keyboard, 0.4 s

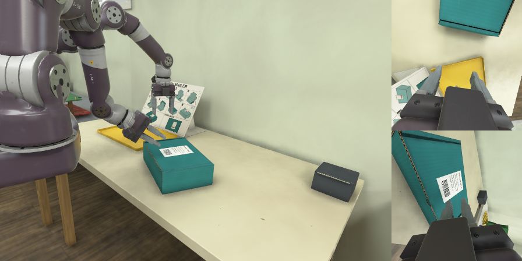R -114 306 794, 74 58 33, 53 -81 24, 22. L -137 268 1061, -1 100 0, -91 -1 -41, 70. Base. Camera 451, 2 32 95, 100 -5 0

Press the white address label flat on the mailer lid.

R> d66 r12 s65 z5 L> d36 f19 s88
